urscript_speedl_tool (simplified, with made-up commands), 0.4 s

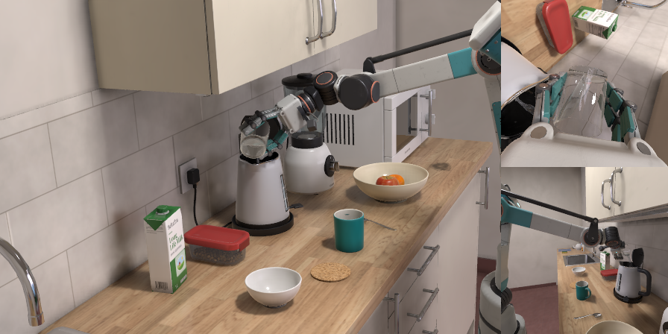R -22 535 1897, -84 46 -29, -39 -88 -28, 74. Camera 815, -2 31 95, 100 6 0

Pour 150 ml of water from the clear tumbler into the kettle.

speedl(in_tool([-0.003, 0.000, -0.001, -0.09, 0.06, 0.14]), a=5)
rq_move(114)
